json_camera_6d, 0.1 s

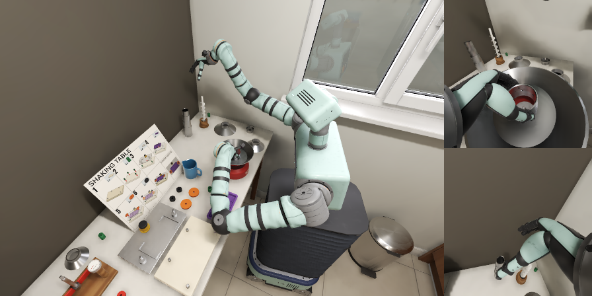R -141 -385 1085, -50 77 40, -48 -62 61, 81, tips 13 -10 103, 18 89 104, 3 90 105. L 69 23 1089, 52 42 74, 43 62 -66, 55, tips 12 -5 105, 18 -72 105, 3 -73 105. Base. Camera 898, 0 -73 -69
{"right": {"position": [-0.141, -0.385, 1.085], "rotation": [-0.722, -0.114, -0.682, -0.483, -0.624, 0.615], "gripper": 0.081, "thumb": [0.013, -0.010, 0.103], "index": [0.018, 0.089, 0.104], "middle": [0.003, 0.090, 0.105]}, "left": {"position": [0.069, 0.023, 1.089], "rotation": [0.737, -0.660, -0.145, 0.428, 0.621, -0.657], "gripper": 0.055, "thumb": [0.012, -0.005, 0.105], "index": [0.018, -0.072, 0.105], "middle": [0.003, -0.073, 0.105]}, "base": [0.000, 0.000, 0.000]}

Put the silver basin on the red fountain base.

{"right": {"position": [-0.141, -0.385, 1.085], "rotation": [-0.722, -0.113, -0.682, -0.483, -0.624, 0.614], "gripper": 0.081, "thumb": [0.013, -0.010, 0.103], "index": [0.018, 0.089, 0.104], "middle": [0.003, 0.090, 0.105]}, "left": {"position": [0.069, 0.022, 1.088], "rotation": [0.737, -0.661, -0.145, 0.428, 0.621, -0.657], "gripper": 0.040, "thumb": [0.016, -0.036, 0.100], "index": [0.017, -0.051, 0.102], "middle": [0.003, -0.060, 0.103]}, "base": [0.000, 0.000, 0.000]}
